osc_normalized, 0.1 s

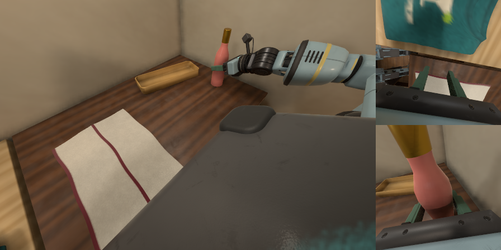R 487 -574 915, 90 -9 -42, -10 -99 0, 60. L 351 226 967, 0 0 -100, 100 0 0, 44. Base. Camera 191 -53 1219, 42 -43 -80, -72 -69 0

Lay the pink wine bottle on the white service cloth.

[-0.002, -0.002, 0.013, -0.007, 0.005, 0.002, 0.10, 0.000, 0.000, 0.000, 0.000, 0.000, 0.000, 0.20, 0.000, 0.000, 0.000]
